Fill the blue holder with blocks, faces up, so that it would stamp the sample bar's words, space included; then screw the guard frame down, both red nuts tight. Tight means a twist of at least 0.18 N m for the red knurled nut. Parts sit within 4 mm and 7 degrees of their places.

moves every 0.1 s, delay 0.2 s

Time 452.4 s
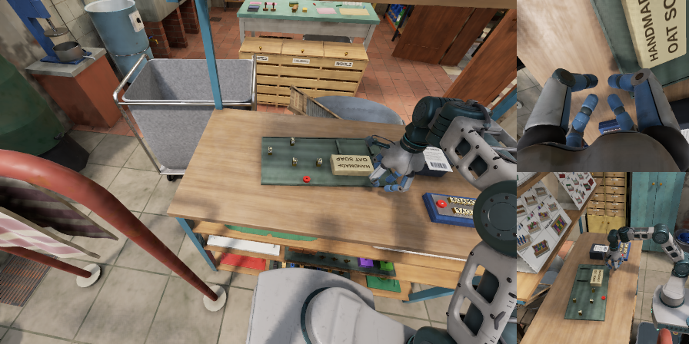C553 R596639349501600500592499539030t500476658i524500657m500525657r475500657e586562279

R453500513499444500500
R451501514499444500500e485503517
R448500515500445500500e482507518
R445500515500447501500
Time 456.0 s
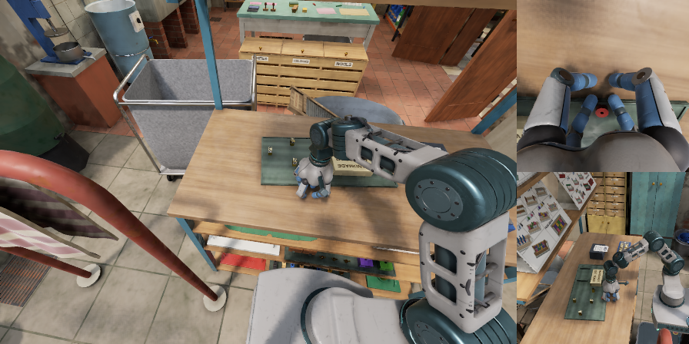C553 R542657351500600500429500570034t500474658i526500657m500526657r473500657e568562290

R500501500
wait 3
R500501500
R500502500
hold
hold
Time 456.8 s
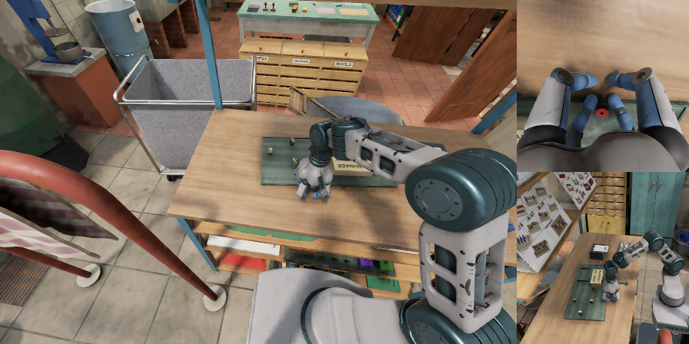C553 R542657351500600500429500570034t500474658i526500657m500526657r473500657e568562291

hold
hold
R500501500
hold
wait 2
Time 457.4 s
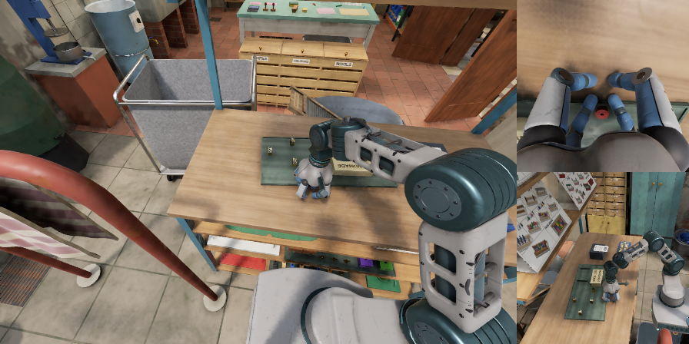C553 R542658351500600500429500570034t500474658i526500657m500526657r473500657e568562291

Rt500505500i495500500m500496500r504500500
hold
Rt500505500i495500500m500496500r504500500
Rt500505500i495500500m500495500r505500500
Rt500505500i495500500
Rt500505500i495500500m500495500r505500500
